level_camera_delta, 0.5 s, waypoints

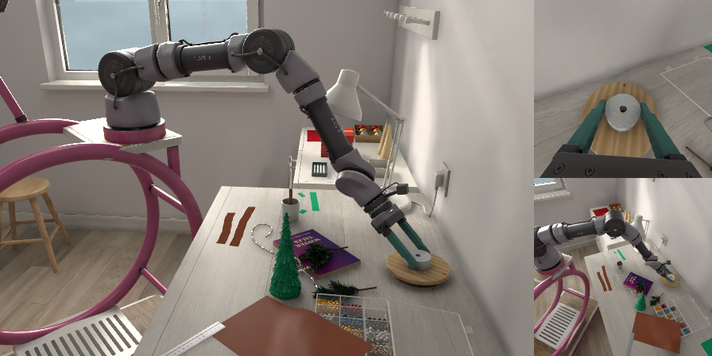R 364 597 1012, 59 66 -46, -62 0 -79, 61. Camera 646, 0 36 93, 100 1 0

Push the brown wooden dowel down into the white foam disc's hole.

R497491501500500500519
